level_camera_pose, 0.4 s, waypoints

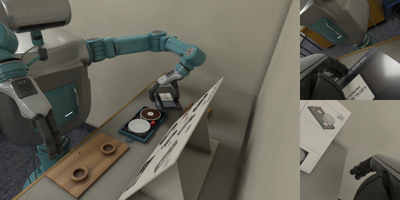R -217 333 366, 0 100 0, 70 0 -71, 96, tips 15 -12 123, 21 106 124, 4 106 125. L 88 493 819, 2 100 0, 99 -2 13, 96, tips 17 13 123, 22 -102 123, 4 -102 123. Base. Camera 1416, 2 53 85, 100 -5 0
R446583341500600500570500429096t500500500i500500500m500500500 L522623455502600500599498513096t500500500i500500500m500500500 B500500500

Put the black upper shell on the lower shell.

L506624436501600500594499467085t500488503i500506502m500505500
